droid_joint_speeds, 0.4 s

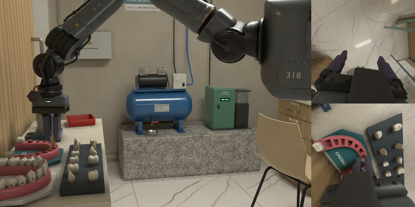R joints -19 130 -44 91 -22 37 -99, 290 -713 74, 0 0 -100, -41 91 0, 15. L joints 158 13 -114 118 -48 55 -158, 321 12 319, 0 0 -100, 0 -100 0, 94. Torso joints 548. Base. Camera 1015 -56 333, -90 -40 -17, -41 91 0

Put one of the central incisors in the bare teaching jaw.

[-0.10, -0.09, 0.06, -0.04, 0.02, -0.08, 0.00, 0.91, 0.00, 0.00, 0.00, 0.00, 0.00, 0.00, 0.00, 0.00, 0.000, 0.000, 0.000, 0.000]
